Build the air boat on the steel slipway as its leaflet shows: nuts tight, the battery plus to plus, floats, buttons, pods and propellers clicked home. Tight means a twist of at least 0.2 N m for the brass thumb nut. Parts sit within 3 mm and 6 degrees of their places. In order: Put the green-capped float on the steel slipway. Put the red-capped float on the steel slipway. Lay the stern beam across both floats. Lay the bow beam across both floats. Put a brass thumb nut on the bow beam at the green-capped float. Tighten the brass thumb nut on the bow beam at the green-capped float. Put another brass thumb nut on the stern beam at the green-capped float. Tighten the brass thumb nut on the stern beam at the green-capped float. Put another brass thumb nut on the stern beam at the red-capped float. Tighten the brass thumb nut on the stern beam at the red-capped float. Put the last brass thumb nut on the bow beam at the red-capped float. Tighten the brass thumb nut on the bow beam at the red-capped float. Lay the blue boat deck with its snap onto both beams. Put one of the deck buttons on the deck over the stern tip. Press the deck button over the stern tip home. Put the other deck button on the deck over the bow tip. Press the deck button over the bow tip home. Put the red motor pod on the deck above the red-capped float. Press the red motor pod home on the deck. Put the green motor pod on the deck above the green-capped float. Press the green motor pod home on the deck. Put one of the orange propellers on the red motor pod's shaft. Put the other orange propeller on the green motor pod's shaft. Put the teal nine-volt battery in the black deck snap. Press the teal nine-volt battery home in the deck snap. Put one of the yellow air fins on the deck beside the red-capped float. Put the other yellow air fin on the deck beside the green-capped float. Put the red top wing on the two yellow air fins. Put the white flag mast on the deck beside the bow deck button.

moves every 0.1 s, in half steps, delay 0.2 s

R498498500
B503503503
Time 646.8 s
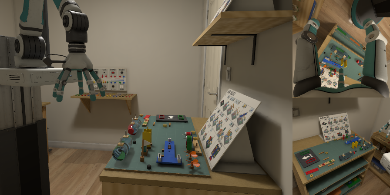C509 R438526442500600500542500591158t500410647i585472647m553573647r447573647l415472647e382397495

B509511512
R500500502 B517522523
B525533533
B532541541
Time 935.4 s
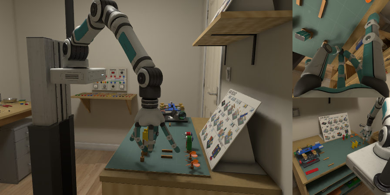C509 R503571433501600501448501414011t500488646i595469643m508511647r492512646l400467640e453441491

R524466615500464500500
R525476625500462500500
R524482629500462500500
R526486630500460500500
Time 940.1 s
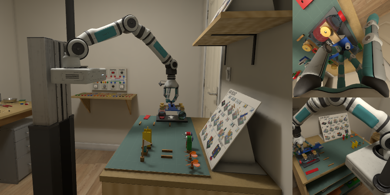C509 R545561621502600492600497492011t500487646i595469643m508511646r492512646l400467640e471437589

R498506498
hold
hold
hold
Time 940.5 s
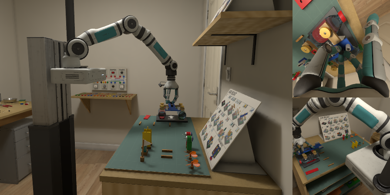C509 R545563621502600492600497492011t500487646i595469643m508511646r492512646l400467640e472438589

R498500498m494493495r504493496
R498504498
hold
hold
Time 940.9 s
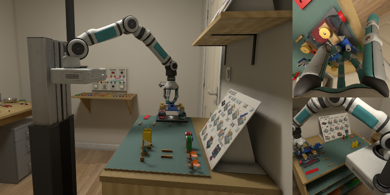C509 R545563621502600492600497492011t500487646i595469643m508511646r492512646l400467640e472439589

Rt500508496i504499498m496495497r504495497
Rt500503499i501499499m499498499r501498499
Rt500499500i499500500m501500500r500501500
Ri499500501m500501500
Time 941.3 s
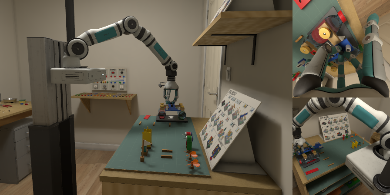C509 R545564621502600492600497492011t500487646i595469643m508511646r491511646l400467640e472439589

Ri497501502m500501500r499501500
Rt500499500m501501500
Rt500496500i503499498m502503500r498503500l498499498
Rt500493500i509497494m503504500r497504500l494498496
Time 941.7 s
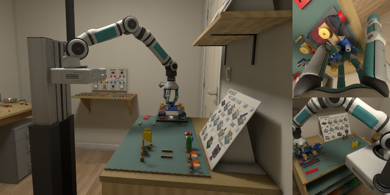C509 R545564621502600492600497492014t500486647i594469644m509512646r490513646l400467640e472439589

Rt500492500i513496491m503504500
Rt500492500i512496491l489497491
Rt500494501i509497493m502502501
Ri507498494m502502501
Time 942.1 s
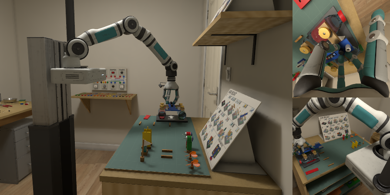C509 R545564621502600492600497492024t500480646i603467638m511515646r488516646l397466638e472439589

Rt500501500i504499496l493498494
Rt500503500i504499496m502502501l494498494
Rl496499496
R498496498t500502500i502499498l497499497
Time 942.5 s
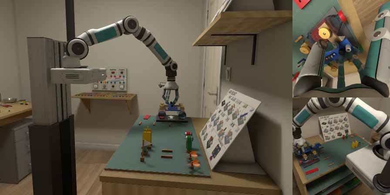C509 R545564621502600492600497492027t500476646i610464632m512516646r487517646l391464632e472439589

R498482498510500501500l498499498
R498470496516500504500
R499476494512500503500l496499496
R498490496m499499500
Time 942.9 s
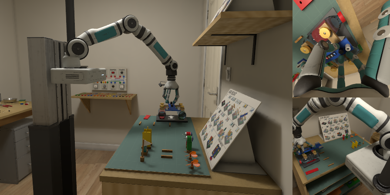C509 R545562621501600496600498492027t500479646i613463629m513518647r487517646l390464632e472438588

hold
hold
hold
hold
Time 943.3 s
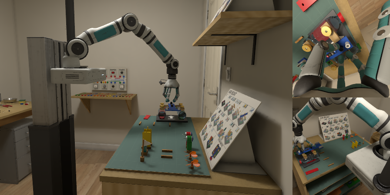C509 R546560621500600500600500492026t500479646i613463629m512517647r487517646l389464631e471436586

Rt500503500m498497500r502498500l498499498
Rt500504500m497496500r503497500
Rt500504500m497496500r503497500
R496498498500502500500t500504500m497495500r503496500
Rt500504500m497495499r503496500
Rt500504500m497495499r503496500
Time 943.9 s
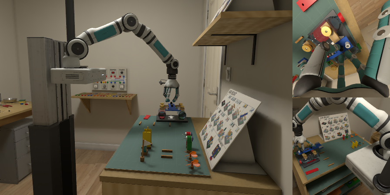C509 R546560621500600500600500492019t500482646i613463629m510514647r490514646l389464631e471436586

Rt500504500m497497500r503496500
R498498500t500501500m499500500r500499500
R498506500t500507496i498501502m495494496r504494496l500500499
R498516498t500501501i500500501m499499500r502498500l498499498
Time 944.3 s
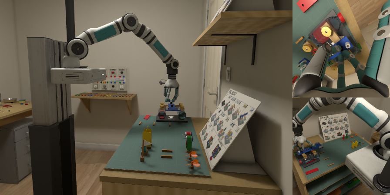C509 R545560620500600499600500491009t500487646i613463629m507509647r492510647l389464631e471436586

R498520498t500502499m498498499r503498499l498499498
R496520498t500501499i497501502m497498498r503498498l499500499
R496530498l501500501
R496536496500498500500l502501502
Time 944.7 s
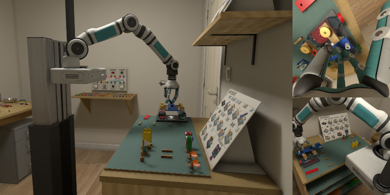C509 R546562621500600500600500491004t500492645i613463629m507507647r493509647l389464631e472437586

R496534496i501500499
hold
hold
R496516496
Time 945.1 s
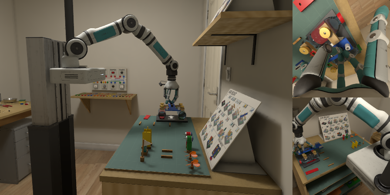C509 R545563621501600500600499492004t500492643i606466636m507507646r493509646l391465633e472438587

R496500496
R496486496
R496476496
R496478496
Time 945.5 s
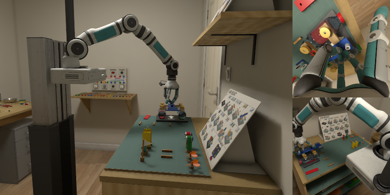C509 R546562621500600500600500492004t500492644i606466636m507507646r493508646l391465633e472437586

Rt500501500r503498499
Rt500502499m496498498r504497498l501500500
R498498500t500503499i502499498m496497498l501500501
Rt500504498m495497497r505497497l501500501
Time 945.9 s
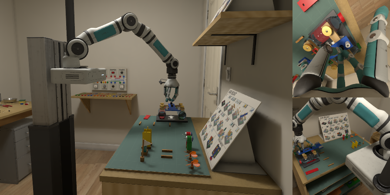C509 R545559620500600500600500492001t500492644i606466636m506505645r493507645l391465633e471435586

Rt500504498i502499499m495496497r505496497l504501503
Rt500502498m496498497r504497497l503501502
Rt500496500i504499497m500503499r501502499l499500499
Rt500490503i506498494m504509501r497508501l493498494
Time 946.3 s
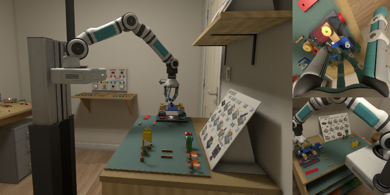C509 R545559621500600500600500492000t500493643i605466636m506505645r494506645l394465635e471435586

Rt500488503i506498494m505510502r495510502l493498494
Rt500491503
hold
Rm501502501
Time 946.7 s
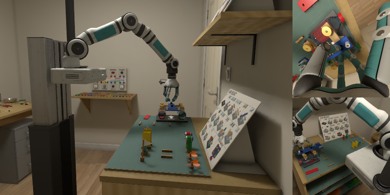C509 R545559621500600500600500492017t500483646i611464631m510513646r490513646l389464631e471435586

hold
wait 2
R498488486500506500500t500497500m502503500r498502500
R500480466500512500500t500494500m504506500r496505500
R502482430500522500500t500492500m505507500r495507500
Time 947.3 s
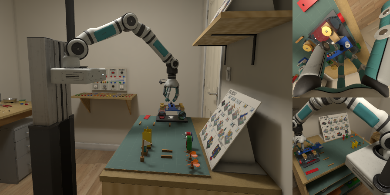C509 R545559620500600500600500492023t500480647i613464629m511516647r488516647l388464630e471435586

R501492398500534500500
R501496375500542500500
R500498365500544500500
R501498363500544500500
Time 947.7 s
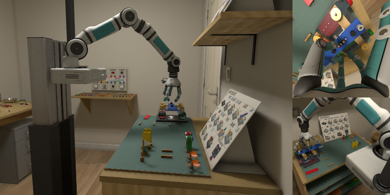C509 R546557603500600500596500472039t500472647i613464629m516522647r484522647l388464630e471430579

R503498363500546500500
R503498363500546500500
R503500363498546500500
R503498363498544500500
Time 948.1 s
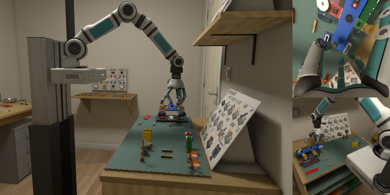C509 R546557574500600500580500441041t500472647i613464629m517523647r483523647l388464630e471425565

R503498363498544500500
R501500363500546500500
R501502363500546500500
R503502363498544500500
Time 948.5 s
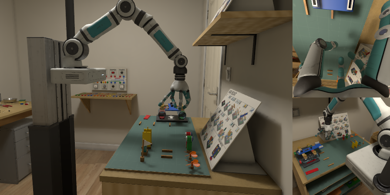C509 R547557544500600500556500417041t500472647i613464629m517523647r483523647l388464630e472425550

R502502365498544500500
R502504365498546500500
R502506365498546500500
R502512371500542500500
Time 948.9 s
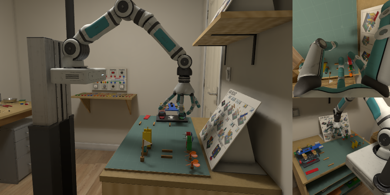C509 R548557514500600500524500403041t500472647i613464629m517523647r483523647l388464630e472428536

R501518383500538498500
R499524413498530498500
R500526448498520500500
R500516478
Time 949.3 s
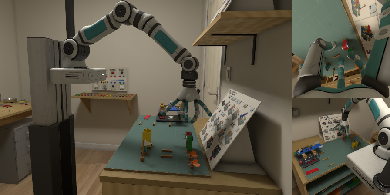C509 R548561487500600501493501400041t500472647i613464629m517523647r483523647l388464630e473437522

R498504496
hold
hold
hold
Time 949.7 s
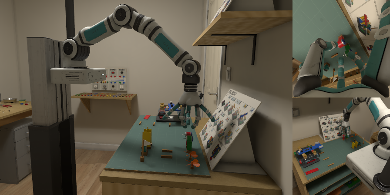C509 R548564483500600500487500401041t500472647i613464629m517523647r483523647l388464630e474442518

hold
R500498502
hold
R498498502
hold
R498498502
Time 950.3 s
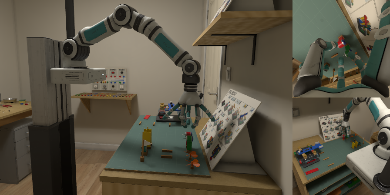C509 R548564483500600500487500401041t500472647i613464629m517523647r483523647l388464630e474441518

hold
R498510500
R498528498500502498500
R498540498
R498538500
R498530500
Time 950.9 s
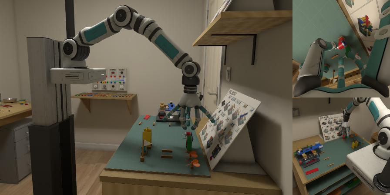C509 R548567483500600500487500401041t500472647i613464629m517523647r483523647l388464630e474443518

R498522500
R498514500
hold
hold
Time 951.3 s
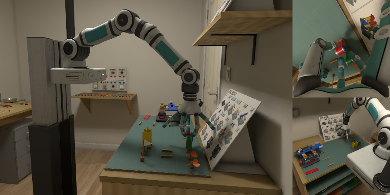C509 R548575483500600500486500401041t500472647i613464629m517523647r483523647l388464630e476448517

hold
Rt500504500m498497500r502497500
Rt500506500m497495500r503496500
Rr503496500
Rt500506500m496495500r503496500
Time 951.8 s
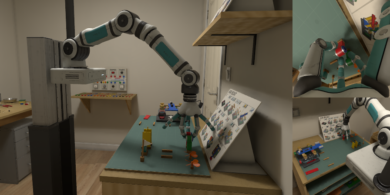C509 R548575483501600500486500401039t500473647i613464629m516522647r483523647l388464630e476448517

Rt500506500m496495500r503496500
Rt500506500m496495500r504496500
Rt500507497i500500501m496495497r504495497
Rt500520487i498501502m489484488r511485489l504501504
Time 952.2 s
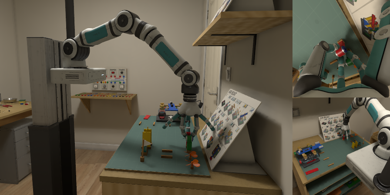C509 R548575483501600500486500401027t500480647i613464629m513517647r487518647l388464630e476448517

Rt500532476i495502505m482476479r517476480l506502505
Rt500534472i494502505m481473476r519474477l506502505
R498492500t500533473i494502505m481474477r518474478l506502505
R498480500t500532474i494502505l506502505
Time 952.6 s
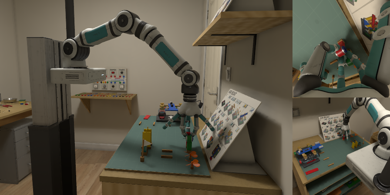C509 R548576483500600500486500401023t500482646i611464631m511516647r488517646l390464632e476448517

R498462502500498500500t500530477i494502505m483474479r517475480l506502505
R498448504500494500500t500525483i494502504m487478484r514479485l506502504
R496430516500486500500t500523485i494502504m488479486r513481486
R494414538500478500500i493502504
